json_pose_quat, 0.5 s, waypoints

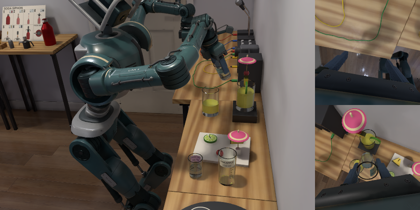R 466 48 244, 33 23 -91, 60 -80 1, 49. L 281 390 182, 0 0 -100, 0 -100 0, 110. Base. Camera 531 -1125 742, -24 84 -49, 97 23 -8
{"right": {"position": [0.466, 0.048, 0.244], "rotation": [0.061, -0.929, -0.308, -0.198], "gripper": 0.049}, "left": {"position": [0.281, 0.390, 0.182], "rotation": [0.001, -1.000, 0.000, 0.000], "gripper": 0.110}, "base": [0.000, 0.000, 0.000]}

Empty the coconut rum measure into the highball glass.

{"right": {"position": [0.477, 0.136, 0.182], "rotation": [0.064, -0.927, -0.311, -0.202], "gripper": 0.039}}
